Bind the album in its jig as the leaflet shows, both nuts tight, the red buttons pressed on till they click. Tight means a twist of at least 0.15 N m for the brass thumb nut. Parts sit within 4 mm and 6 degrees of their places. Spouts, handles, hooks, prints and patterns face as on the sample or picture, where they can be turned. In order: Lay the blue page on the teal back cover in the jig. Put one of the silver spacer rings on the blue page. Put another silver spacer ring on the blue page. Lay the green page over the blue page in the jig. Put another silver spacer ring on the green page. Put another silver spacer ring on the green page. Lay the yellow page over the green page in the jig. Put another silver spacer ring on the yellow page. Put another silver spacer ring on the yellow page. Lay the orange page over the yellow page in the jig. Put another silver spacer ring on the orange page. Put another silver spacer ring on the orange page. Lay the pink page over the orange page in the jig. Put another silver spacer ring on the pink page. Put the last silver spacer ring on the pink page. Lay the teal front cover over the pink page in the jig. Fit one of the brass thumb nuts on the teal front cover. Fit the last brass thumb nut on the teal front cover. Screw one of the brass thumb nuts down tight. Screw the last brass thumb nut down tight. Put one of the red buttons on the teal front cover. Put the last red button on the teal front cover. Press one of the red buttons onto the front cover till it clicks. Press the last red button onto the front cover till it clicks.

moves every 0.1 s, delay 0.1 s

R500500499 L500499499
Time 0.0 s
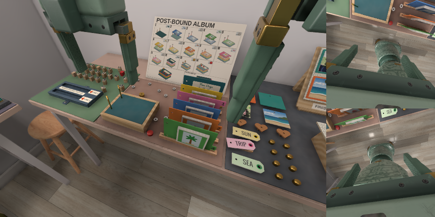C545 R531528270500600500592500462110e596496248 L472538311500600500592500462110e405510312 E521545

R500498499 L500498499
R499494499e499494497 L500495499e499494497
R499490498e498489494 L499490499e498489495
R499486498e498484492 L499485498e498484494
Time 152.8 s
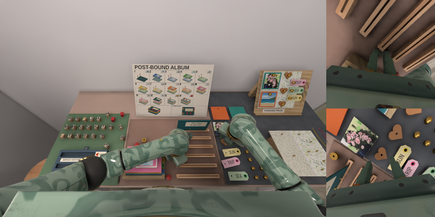C554 R579662316516597517572500430044e594609239 L513674299500600500549500413015e446609272 E500554

L500494500
L500481500500501500500
L500467500500502500500
L499457499499503500500
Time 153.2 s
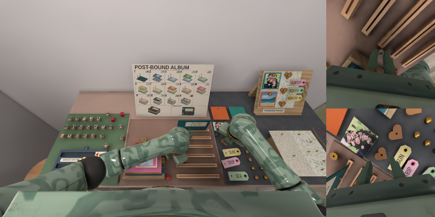C554 R579662316516597517572500430044e594609239 L513668299500600500548500412015e445609272 E500554

L497452500499504500500
L490456501500505501500
L481464502500506501500
L469476502500506501500
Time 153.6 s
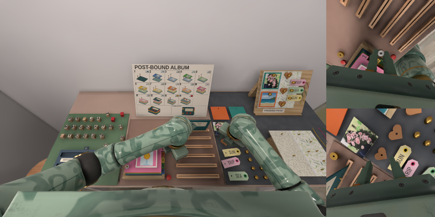C554 R578662316516597517572500430044e594609239 L510649299500600500542500409015e443608275 E500554

L458486502499505501500
L450494503499505500500
L446498503499506500500
L444500503499506501500e452495487
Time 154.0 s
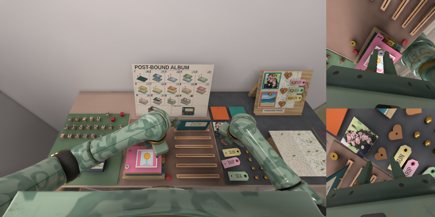C554 R579662316516597517572500430044e594609239 L491643301501600500535500406015e428607276 E500554

L445500503500505501500
L448500503500505501500
L454499503500504501500
L468499502499503500500e476493487
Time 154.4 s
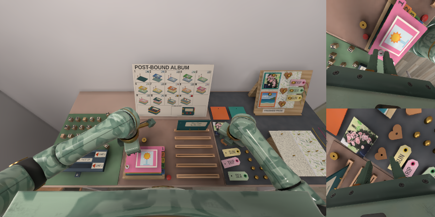C554 R579662316516597517572500430044e594609239 L466643303500600500526500404015e403602269 E500554

L482500501e488497491
L493500500500501501500
L498500500
hold
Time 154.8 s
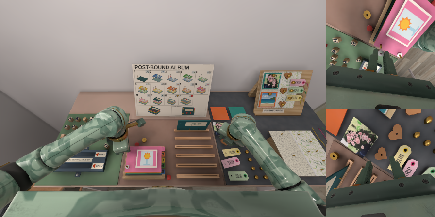C554 R579662316516597517572500430044e594609239 L461643303500600500525500403015e400601267 E500554

hold
L500503499
L501507499
L501510500
L500512500
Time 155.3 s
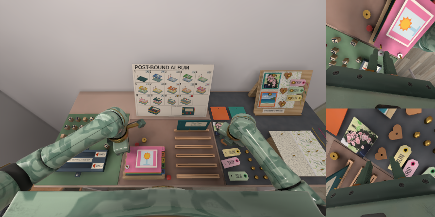C554 R579662316516597517572500430044e594609239 L461645303500600500525500403015e400602266 E500554

L500510500
L500507500
L500504500
hold
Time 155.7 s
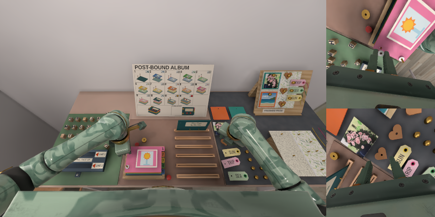C554 R579662316516597517572500430044e594609239 L461649303500600500525500403015e401603264 E500554

hold
L500508499
L500515499
L500513500
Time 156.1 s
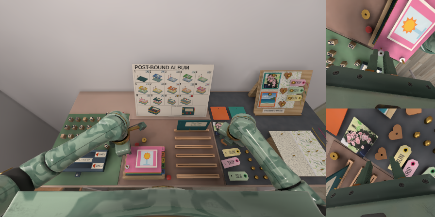C554 R579662316516597517572500430044e594609239 L462651303500600500525500403015e402604263 E500554

L500506500500500500510
hold
hold
hold
